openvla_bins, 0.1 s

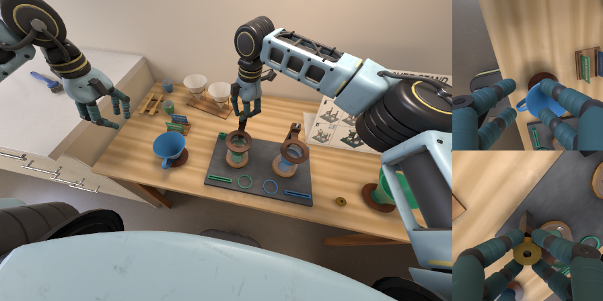R 61 -124 528, 0 54 84, 48 74 -47, 7, tips 19 -11 131, 19 12 131, -19 12 131, -19 -13 131. L -306 -91 434, 0 54 84, 42 -77 49, 24, tips 19 20 131, 19 -20 131, -19 -20 131, -19 20 131. Base. Head 12 57. Camera 1338, 0 -54 -84

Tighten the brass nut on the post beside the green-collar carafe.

128 128 128 128 128 128 1 128 129 127 128 126 127 128 126 127 128 130 127 128 128 128 128 128 128 55 128 128 128 128 128 128 128 128 128 128 128 128 128 128 128 128 128
